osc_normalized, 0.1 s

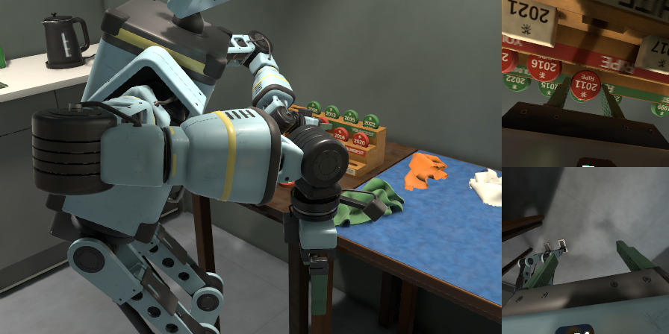R 336 -507 957, 0 0 -100, 0 -100 0, 110. L 457 409 872, 67 68 -31, -71 70 0, 53. Base. Camera 261 -1139 1442, -2 91 -42, 100 1 -4

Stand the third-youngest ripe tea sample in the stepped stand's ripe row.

[0.000, 0.000, 0.000, 0.000, 0.000, 0.000, -1.00, -0.003, 0.000, -0.013, 0.000, 0.000, 0.000, 0.23, 0.000, 0.000, 0.000]
